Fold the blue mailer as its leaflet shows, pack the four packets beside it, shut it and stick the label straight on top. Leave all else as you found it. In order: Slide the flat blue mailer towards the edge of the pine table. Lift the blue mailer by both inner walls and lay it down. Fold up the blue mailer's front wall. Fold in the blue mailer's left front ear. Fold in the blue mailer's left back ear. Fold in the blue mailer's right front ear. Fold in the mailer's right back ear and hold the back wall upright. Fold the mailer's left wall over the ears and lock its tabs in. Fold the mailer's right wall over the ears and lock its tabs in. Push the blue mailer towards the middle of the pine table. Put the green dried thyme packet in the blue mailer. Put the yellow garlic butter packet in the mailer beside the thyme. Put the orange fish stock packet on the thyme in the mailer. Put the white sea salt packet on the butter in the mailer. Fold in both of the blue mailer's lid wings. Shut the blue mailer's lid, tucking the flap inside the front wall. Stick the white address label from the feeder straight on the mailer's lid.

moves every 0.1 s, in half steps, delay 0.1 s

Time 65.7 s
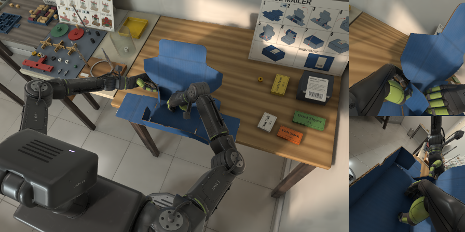C560 R473743391504600505407502537049t515515625i521577625m504580626r488580622l472582609e515703312 L447732419581538456462477410011t516465623i521439625m504438625r487443622l472441609e350670376

R501490493499502498500 L486496519503502507500i500501500r500501500
R498478490498502496500 L473492528505502511500t499502500
R495462487499500498500 L459488526t499511501i500494500m500493501r500492500l499489501
R502452478498508505500 L458476513509506505500t499516501i500484501m500485501r500484500l500483500
R520454464493528520500 L475448491523524510500t499526500i500472500m500477500r500471500l501475500
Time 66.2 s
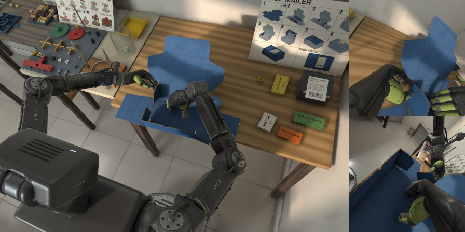C560 R473741390505600504407504538050t515515625i521579625m504580626r488580622l472582609e517702312 L443731423579543456462477410013t516467624i521440625m504438625r487443622l472441609e350666376

R539462454490544534500 L503426475535538516500t500521500m500481500r500476500l499478499
R551464449488550539500 L527430476540542518500m500487500r500484499l501485498
R551464445486550540500 L540444477540544518500m500494500r500493499
R546464444487550538500 L543464474540544518500l501497499
R548466444487550538500 L541476468539544516500l500499500
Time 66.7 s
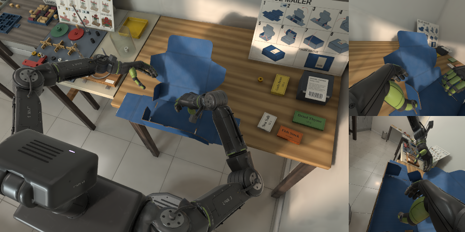C560 R480729379481598498426486566050t515515625i521579625m504580626r488580622l472582609e529706294 L441718420559564451440494420068t515495625i521411625m504412626r487412622l472410609e353652376

R550468438487550538500 L537486459539544516500
R553474433487550538500 L533496450540544518500
R556480425488550539500e531486375 L532502446542544518500e532476498
R557492423488548539500 L528504447539542516500
R553504422488546535500 L523504452536538515500
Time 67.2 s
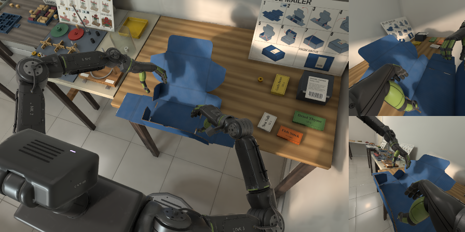C560 R494721361445583507477476594050t515515625i521579625m504580626r488580622l472582609e539707263 L451716409524590465411507455070t515496625i521411625m504411625r487411621l472409609e363642376

R546514423488542533500e514442375 L519506456534536514500
R530526430490536528500 L514508460531534511500
R515538436492532523500 L510506466526530511500
R505546438492530523500 L509508468526528511500
R480552450491528521500 L508524471523526510500
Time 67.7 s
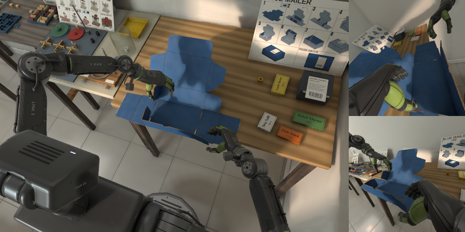C560 R504725342429566525520485597050t515515625i521579625m504580626r488580622l472582609e541693232 L456718398504599490401503489070t515496625i521411625m504411625r487411621l472409609e371634374

R453560465492526518500 L508546471521522509500
R458540481496516512500 L503566481513514505500
R480514493e506492504 L500578494
R494500500498500501500e507494506 L496576500
L496564500
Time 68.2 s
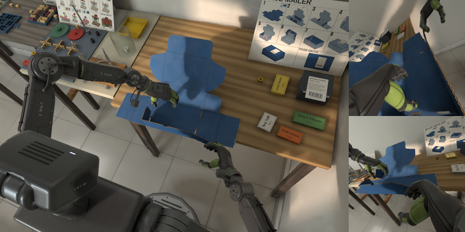C560 R497736335426557536539493592050t515515625i521579625m504580626r488580622l472582609e540689225 L457733393497600505400497505070t515496625i521411625m504411625r487411621l472409609e380637374

L497546497
L498534496
R497498497 L499518498
L495514498m500499500
Li500497501
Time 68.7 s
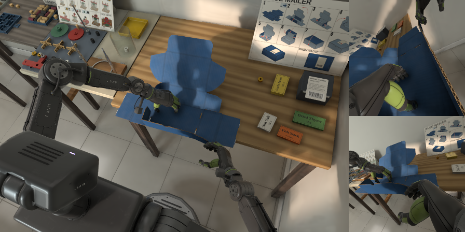C560 R497736335426557535539494592050t515515625i521579625m504580626r488580622l472582609e541689225 L458743394498600505400498505069t515496625i521413625m504412625r487411621l472409609e381646377

hold
Li499496501
hold
Li499495500
R496498502
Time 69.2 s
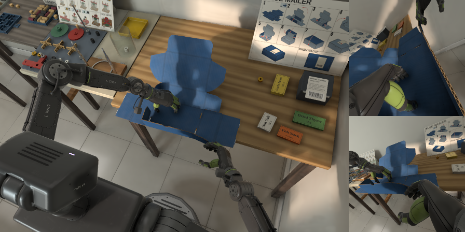C560 R497736335426557535539494592050t515515625i521579625m504580626r488580622l472582609e540689225 L458743394500600505400499505069t515496625i521413626m504411625r487411621l472409609e380646377

Li500494500
hold
Li500494499
Li499493499
L497516497
L497518497
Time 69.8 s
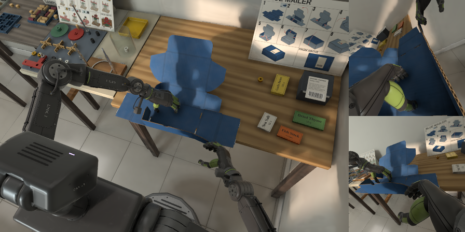C560 R497736335426557535539494592050t515515625i521579625m504580626r488580622l472582609e541689226 L457743394500600505400499505070t515496625i521412625m504411625r487411621l472409609e380647377

L496520500i500493500
Li500492500
hold
hold
R485498526500494500500 Li499492500
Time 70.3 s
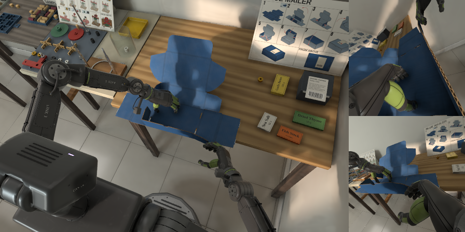C560 R497736335426557535539493592050t515515625i521579625m504580626r488580622l472582609e541689226 L457743394500600505400500505070t515496625i521412625m504411625r487411621l472409609e379647377

R473496545500490500500
R491494553498492501500 L497520499i500491499
R515496552496498502500 L497520499
R516496556494500502500
R504496557494500502500
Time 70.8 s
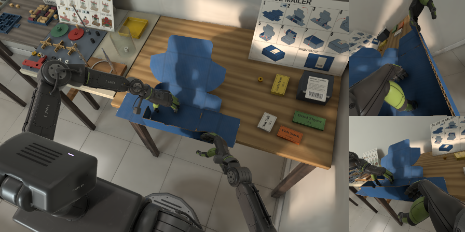C560 R495735345424557531534495594049t515515625i521579625m504579626r488580622l472582609e539700233 L457743394501600505400500505070t515496625i521412625m504411625r487411621l472409609e379647377

R490496554496500502500 Li500491499
R475498549496500500500
R460498540 Li499490500
R455498527498500501500i500504501
R467500514
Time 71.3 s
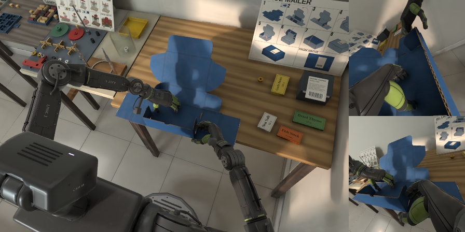C560 R491734358423558528534499594049t515515625i521577625m504579626r488580622l472582609e535711247 L457743394500600505400500505070t515496625i521412625m504411625r487411621l472409609e379647377

Ri500502501 Li499489499
hold
Ri501500500
hold
hold
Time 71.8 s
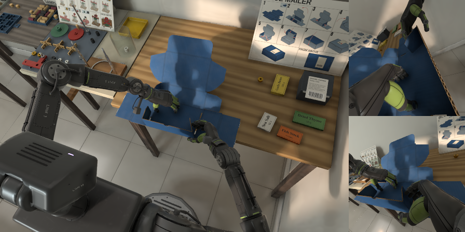C560 R487734359423557528534500594050t515515625i521581626m504579626r488580622l472582609e533714249 L457743394501600505400500505070t515496625i521412626m504411625r487411621l472409609e379647377

Ri500499499 Li500489498
R501502502
Ri500499499 Li500489498
Ri500499500
R500500500
hold
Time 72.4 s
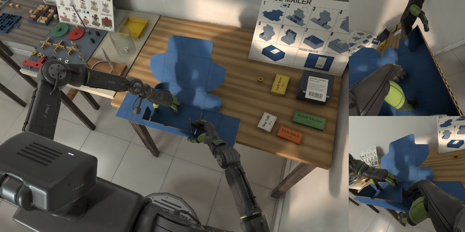C560 R487735359423557528534500594050t515515625i521580625m504579626r488580622l472582609e533714249 L457743394501600505400500505070t515496625i521411625m504411625r487411621l472409609e379647377

R498500501t500512500i500488500m500488500r500488500l500488500
R495500504 Li499490500
R491500506t500512500i500488500m500487500r500487499l500489500
R491500504t500507500i500489500l500495500 Lm499499501
R491498504t500498500i500502500m500494500r500494500l500495500
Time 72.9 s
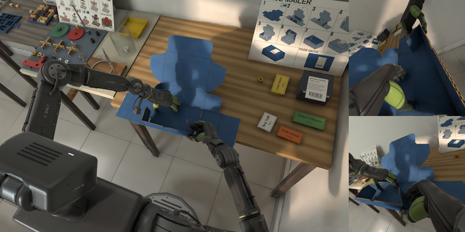C560 R486735360423557528534500594028t514524625i521569626m504567626r488567622l472570609e533714250 L457743394501600505400500505071t515496625i521410626m504411625r487411621l472409609e379647377

R491498506t501505498i500499499m500499499l500495500 Li500491499
R493500505t502513496i499497498m500498498
R493500503i499493498
R493500503t502512497i500492498m500498499r500498500l500499500 Lm500501500
R493500503t502508498i500492499m500498500l500499500
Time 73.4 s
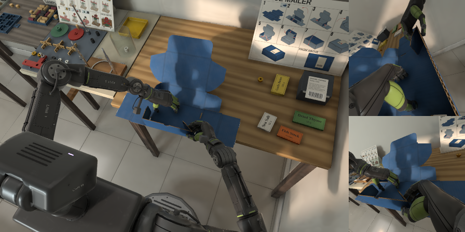C560 R483735360423557528534500594016t514533623i520565624m504563624r488563622l472564609e532716251 L457743394501600505400500505071t515496625i521410626m504410626r487411621l472409609e379647377

R494500502t501508498i500493499m500498500l500498500 Li500492499
R494498502t501508498i500494499m500497500r500498500
R494498500t501509497i500494498m500497499r500498500l500498500
R495498498t501510497i500493498m500496499r500497500l500498500
R496500500t502510497i500493498l500498500
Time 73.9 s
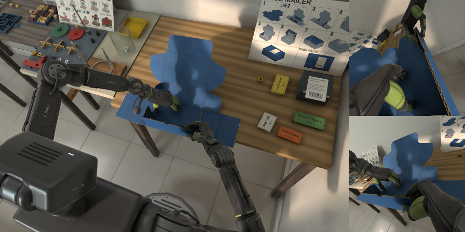C560 R482735360423557528534500594005t514539621i521559623m504559623r488560622l472562609e531717251 L457743394501600505400500505070t515496625i521410626m504411625r487411621l472409609e379647377

Rt501505499i500495499
Rt501503500r500499500l501498500 Li500492498m501500499
Rt501504500
Rm500498500r500498500l500498500
R498500501t501503499i500498499m500499500r500499500l499500500
R501500502t500501499i500501500m500501500r500501500l500501500
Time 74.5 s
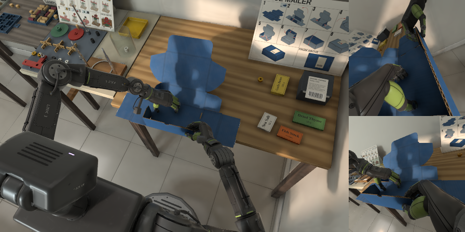C560 R482735360423557528534500594003t514539622i521557624m504557623r488557622l472558609e531717251 L457744394501600505400500505070t515496625i521410624m504411624r487411621l472409609e379647377

R506500504t500498499i500503500m500503500r500504500l500504500 Li500493500m500499501
R509500505t500496499i500505500m500505500r500506500l500506500 Lt500499500
R512500504t500489501i500512501m500512501r500511500l500514500
R514500503t500478501i500521501m500517501r500516500l500515501
R520500502t501476501i500522500m500516501l500513500 Li500494501
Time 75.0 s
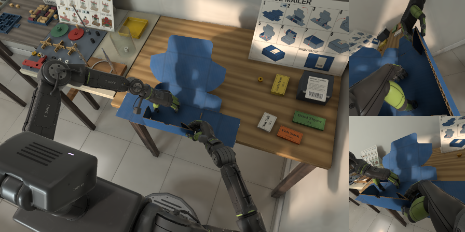C560 R483735361423557528534500594016t514532622i521564624m504563624r488563622l472566610e531716251 L457743394501600505400500505070t515496625i521410625m505411625r487411621l472409609e379647377

R528500499t501486501i500514500m500510501r500512500l500510499 Lm499499501
R533498495t500497501i500502501
R529498492t500502501i500496501 Li499494500
R525500488m500501500 Li499494499m500501500
R521500483502500499500i500497500
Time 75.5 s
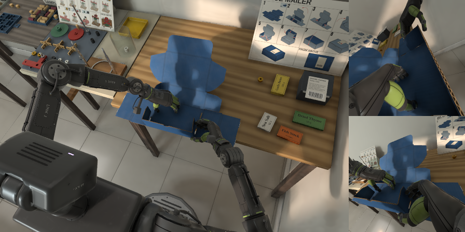C560 R491734360423557528534500594051t515514624i521581626m504578625r488580622l472582609e535712249 L457743394501600505400501505070t515495625i521411626m504410626r487411621l472409609e379647377

R528498480
R543496478
R555498502502500499500
R562502542506500498500
R563504569509500496500 Lm501501500
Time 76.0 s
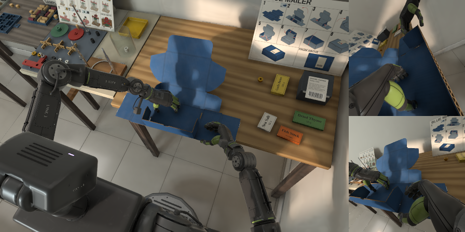C560 R502734357423557529534497594050t515514625i521580626m504579625r488580622l472582609e538706244 L457743394501600505400500505070t515495625i521411626m504410625r487411621l472409609e379647377

R562506578510500494500
R562506578510502494500
R563504576509502494500
R560504577509500494500
R555504581510500494500
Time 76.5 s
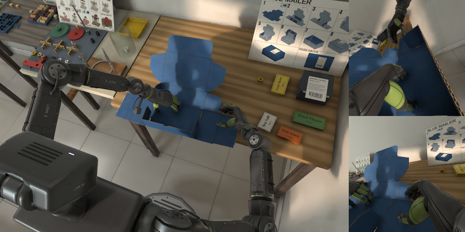C560 R519735378426558534533487593050t515514625i521580626m504579625r488580622l472582609e534714263 L458743394501600505400501505070t515495625i521411625m504411625r487411621l472409609e379647377

R544510588510502494500
R533514592510502494500
R522520590509502494500
R512522583509502494500
R503518561 Li499493499
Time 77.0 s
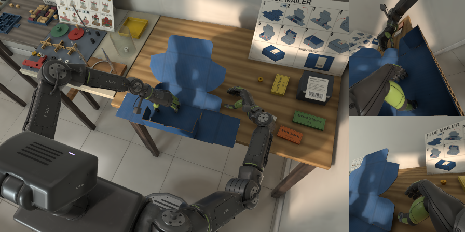C560 R529739402428557540532477592050t515514625i521580626m504579625r488580622l472582609e525713291 L458743394501600505400501505069t515495625i521411625m504411625r487411621l472409609e379647377

R501510528
R502504504 Lm499501500
Lm499501500
hold
hold
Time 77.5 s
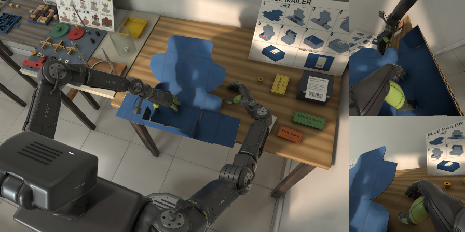C560 R529740408429557541533475591050t515514625i521580626m504579625r488580622l472582609e521709301 L458743394501600505400501505070t515495625i521411625m504411625r487411621l472409609e379647377

R466496507
R435488511496502502500
R443478493490500506500e514514464
R471470471482500514500 Li500493500
R482472460475500519500
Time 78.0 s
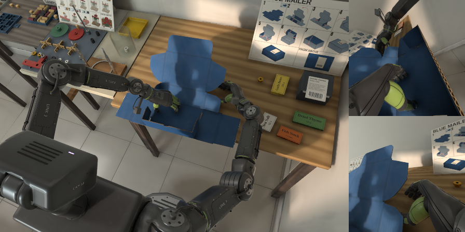C560 R520738409428558539533479592050t515514624i521580626m504579625r488580622l472582609e521712297 L457743394501600505400500505070t515495625i521410625m504410625r487411621l472409609e379647377

R476480458472498520500
R470484458472498522500
R463488463477500524500
R458494472482502525500t501499500
R451498481484502524500t502498500
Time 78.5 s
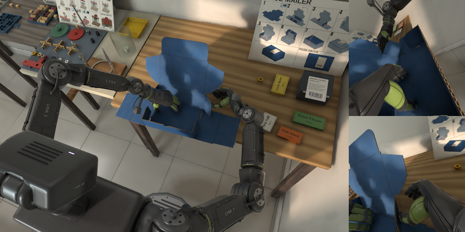C560 R512733397418550527535507593048t514516624i521580626m504579625r488580622l472582609e529711287 L457743394501600505400500505069t515495625i521411625m504411625r487411621l472409609e379647377

R448502495492502518500
R450504505501500513500t502497500 Lm501500501
R468502507
R489500505
hold
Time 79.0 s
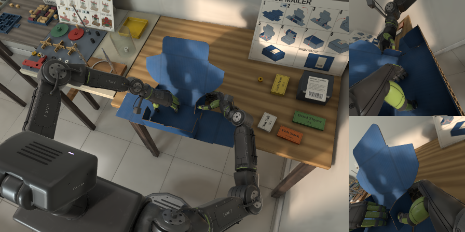C560 R500733396411539524534518592051t515514624i521580626m504579625r488580622l472582609e527714286 L457743394501600505400501505070t515495625i522410625m504411625r487411621l472409609e379647377

hold
Li498494500
hold
R497500499t500505500i500495500m500495500r500495500l501494500 Lm500499500
R495502498502502499500
R492504497i500500499m500495500r500495500l500494500
R492504497504500498500t499505500i500501500m500495500r500494500l500494500
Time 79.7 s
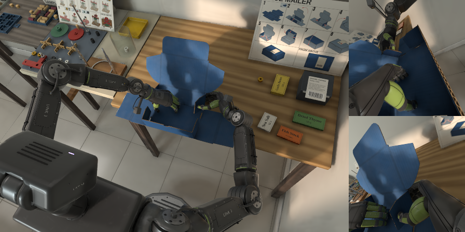C560 R499733396412540525534517592046t516515624i521578626m504576625r488577622l473577609e526715285 L457743394501600505400501505069t515495625i521411626m504411625r487411621l472409609e379647377

R493502499m500495500r500494500l500494500
R493504499502500499500t499504500m499500500r500494500l500494500
R493504499502500499500t500504500m500501500r500494500l500495500
R493504499504500498500t500505500r500494500l500495500
R496504500504500498500t500504500r500499500l500495500
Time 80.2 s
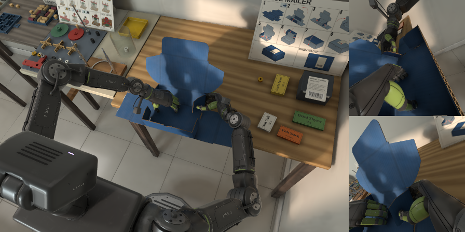C560 R498735396412540526534515593041t515521624i521580626m504574626r488569622l472569609e526716284 L457743394501600505400501505070t515495625i521411626m504411625r487411621l472409609e379647377

R495504498t500501500i500499500m500499500r500503499l500505500
R495504498502500499500t500512497i500493499m500496499r500504499l500507500
R496504500504500498500t502523493i500486498m500492498
R496504500t503531489i499481497m500490497r500499500
R497504499502500499500t502522492i499483497m500491497r500496499
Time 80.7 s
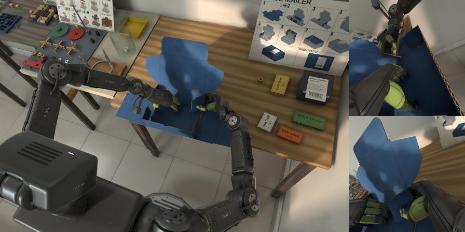C560 R497736395413540527534512593027t516532622i521576625m504571625r488571621l472572609e525717284 L457743394501600505400501505070t515495625i521411626m504411625r487411621l472409609e379647377

R497502499504500498500t501514495i499483496m500488497l500496500
R497502499t499506499i500485496m501489498r500496499l500494500
R497504499502500499500t499506499i500486496m501490498l500493500
R496504500502500499500t500508497i500487496m501490497r500498500l500495500
R494504500t500510497i500486496m500490497r500498500l500496500 Li500494499
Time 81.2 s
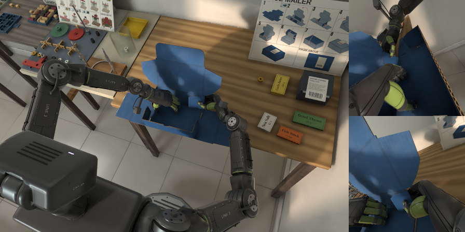C560 R496736396413540529535509593000t517548618i521564624m504561623r488566620l472567609e524718283 L457743394501600505400501505070t515495625i521411626m504410625r487411621l472409609e379647377

Rt499510496
R493504499505496496500i499486495m500490496r500498500l500498500 Li500493499
R492502497515494489500t499512495i499484494m500489495l500497500
R490502497523492486500r500498500
R490500497524492484500
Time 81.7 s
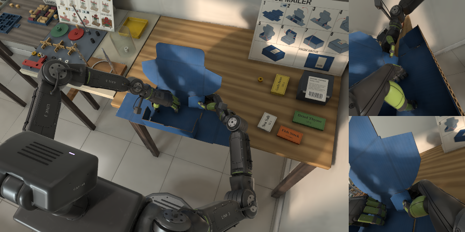C560 R497736396414542530534502594000t517547619i521563624m504560624r488563620l472562609e523719283 L458743394501600505400500505069t515495625i521411625m504411625r487411621l472409609e379647377

R490500496524492484500 Lm499500500
R490500497524492484500
R488498498524492484500t498512495m501491496r500498500
R488498498524490484500 Li500493500
R487496499524490484500
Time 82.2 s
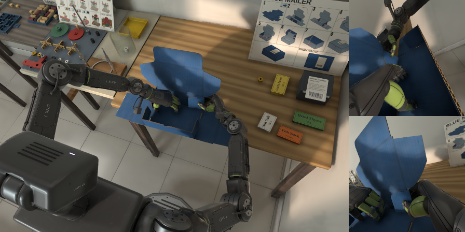C560 R496736395419547534526477594000t518547620i521563624m504557623r488561620l472561609e519723281 L458743394501600505400500505069t515495625i521411625m504411625r487411621l472409609e379647377

R487496499525490481500 Lm500500501
R487496499520492485500t496512495i500483494m501493497r500498500 Li500492500
hold
Lm501500500l499499500
hold
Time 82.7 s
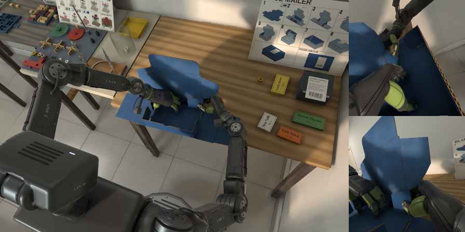C560 R496736395423551538517459590000t518546621i520563624m504556623r488559620l472561609e516725281 L458743394501600505400500505069t515495625i521412625m503411625r487411621l473409609e379647377

Rt495513494r500498500
Li500491500e515508500
Ll498498500e510516503
Li501491499e502522504
Rr500498500 Le495526504
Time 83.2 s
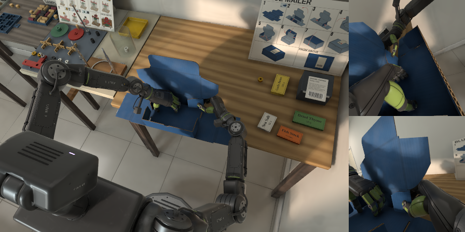C560 R496736395423551538517459589000t518546621i520563624m505556624r488556620l472561609e516725282 L458743394501600505400500505069t515495625i520411626m504411625r487411621l473409609e378648377

R488496503501498497500 Le495528504
Ll498499500e495530504
Rt494512494i500483493m500494496r500502501 L496520495i502491499e489540505
Lm499500500e489548505
Le488548503
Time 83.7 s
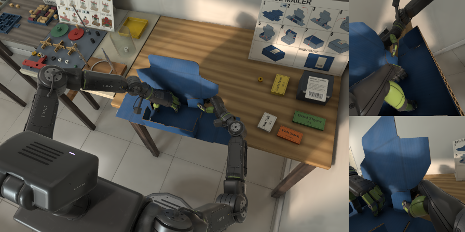C560 R496736395423551538517459589000t518546621i521563624m504556623r488556621l472561609e516725281 L458743394501600505400501505069t515495625i520411625m504411625r487411621l473408608e372656379

Re497502503 Ll497499500e487554501
Re503498503 Lm500499500e488560498
Rt493512495 Le490562496
L496522495i503490499e495566493
Le494568490
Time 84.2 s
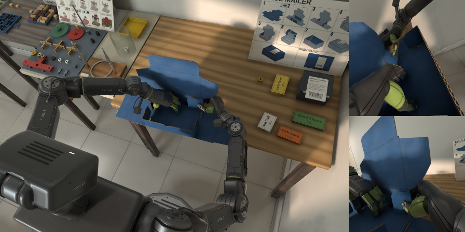C560 R496736395423551538517459589000t518545620i521563624m504556623r488557621l472561609e516725281 L458743394501600506400501505069t515495625i520411625m504411625r487411621l473408608e365669378

Le499570487
L495522493499500509500l496499500e502570484
Le508570482
Le511570478
L497522493i504491500e516570476
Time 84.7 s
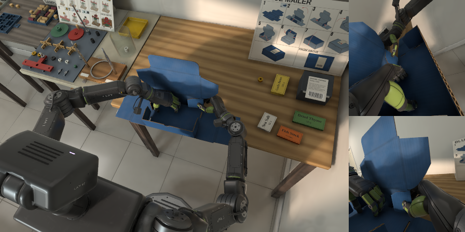C560 R496736395423551538517459589000t517545621i521563624m504556623r488557621l472561609e516725281 L458743394501600506400501505070t515495625i520411625m504410625r487411621l473408608e361686375

Ll496500500e521568472
Le525566470
Le527558472
Ll495499500
hold
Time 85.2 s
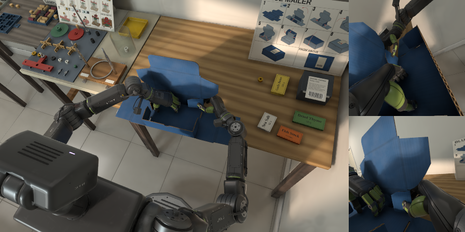C560 R496736395423551538517459589000t517545621i521563624m504556623r488557621l472561609e516725281 L457743394501600506400501504070t515495625i521411626m504410625r487411621l473409608e363703367

Li504491499
Ll496500499
hold
R490498502500498500500t495521489i500478490m501492495 Lt500496500i502501500m500505500r500505500l498505501
R495498504494498502500t495522488i499477489m501491495 Li501504500l499504501
R498498505490498502500t495524487i498476489m500490495r500495498l500499500 Lt500496500i500505500m500505500r500505500
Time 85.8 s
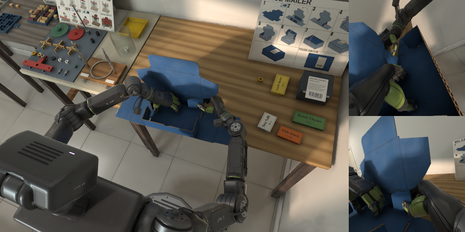C560 R496736395423551538517459590000t518545621i521563624m504556623r488557621l472561609e516725281 L457743394501600506400501504069t515495625i521410625m504411625r487411621l473411608e364704367

R500498506490498502500m500490495 Lt500495500m500501500
R502500506490498502500i504475488 L491510493t501476497i500513500m500506499
Rm501489494r500501500 L490490491t503459491i500523498m501511498
L492460490t503459488i501528497m501514498
Ri501475489r500502501 L495428493t499518502i501495500m500497501l501500500
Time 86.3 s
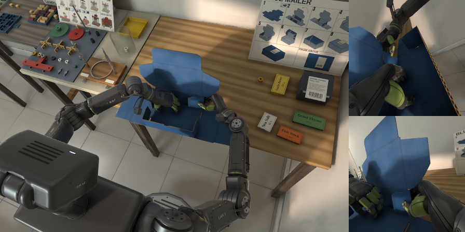C560 R497736396420551533517467593000t518546621i519562624m504555623r488552620l472560609e518723284 L457743393499600505400499505036t516472622i520422625m504420624r487416621l472414609e364704367

R498500496501504497500t494524486i500476489r500499500 L496414491i501484502
R500500496 L497440493
hold
Rt492526485i494480491m501491495r500502501
R499498498500500500500t492527484i493482492 L499498498t500501500
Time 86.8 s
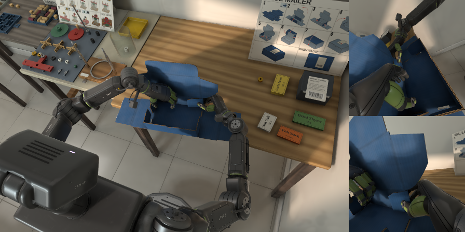C560 R497737396422552534518467593000t521544621i527560624m504555623r488553620l472560609e519723283 L456728391497600506400497505057t515489624i521417625m504417625r487416621l473414609e364698370

R500498496500502500500 L498480496l499500500
R503500492502506499500t494525486i498477489m502489494 L498454496
L470446491501496491500
R500502496 L427462480502490478500
R497504499t491527484i491483492m500490495 L396484478503488466500
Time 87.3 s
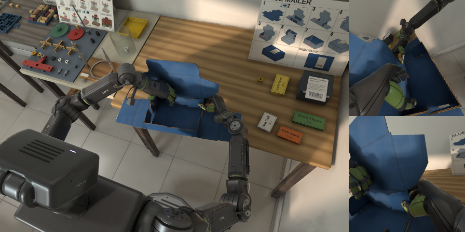C560 R498737395423552536521467592000t521544622i529560624m505555623r488555621l472560609e519723281 L455721391500600506400500504058t515490624i521417625m504417625r487416621l472414609e362695371

R495504498 L385502478503486460500
Ri492481491m499491495 L387518477503486460500
R499508498t493524486i497477489m499489494 L391532477503486460500
L412536480503488464500e377456405
Rt494523487i499476488m500487493 L433534484501490471500
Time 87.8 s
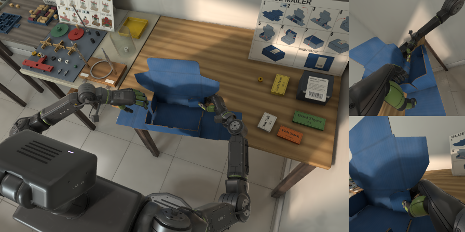C560 R497737396423552537521466592000t518547620i521562624m505557624r488555621l472560609e518723281 L427722385533594511406534492058t515490624i521417625m504417625r487416621l472414609e320697349

L445532488501490476500
L448532489501492476500
L450532488502492478500
L453532487502492478500e481534426
L456532488504492477500e494556416
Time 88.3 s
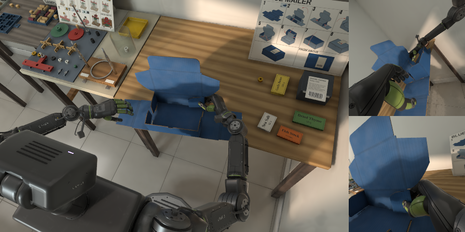C560 R497736396422551537521466592000t517547620i518562624m503557623r488555621l472560609e518723282 L411731382554582517419556485058t515490624i521417625m504417625r487416621l472414609e304691331

L450538488503490475500e508578397
L435552483503486466500e531600371
L433568480507482458500e560608366
L461580484511474463500e584604388
L494586490512470471500e600594418
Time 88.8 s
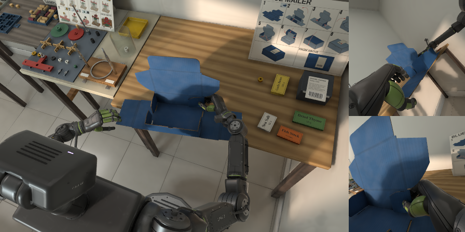C560 R497736396422551537521466592000t517547620i518562624m503557623r488555621l472560609e518723282 L395743380573563527441578479058t515490624i521417625m504417625r487416621l472414609e310713301

L510588494512470476500e610582440
L511576495511474480500e599562462
L510558498503484492500m500506500
Rt503528481i502480492m502491496 Li499507500m500513500r501510500
Li499510500m501517500r501513501
